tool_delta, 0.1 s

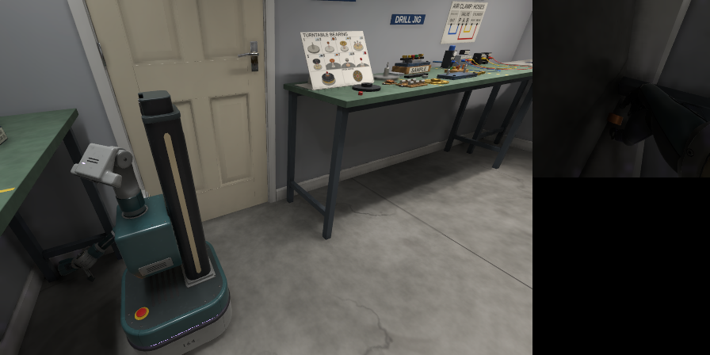R -1088 1067 932, -46 56 69, -81 5 -59, 27, tips 15 18 124, 15 76 125, 6 44 75, -10 40 66, -21 39 59. Base. Camera 1100, -1 50 87, 100 2 0

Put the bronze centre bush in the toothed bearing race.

R498500505500500500501t500500500i500500500m500501500r500500500l501500500 B500500500
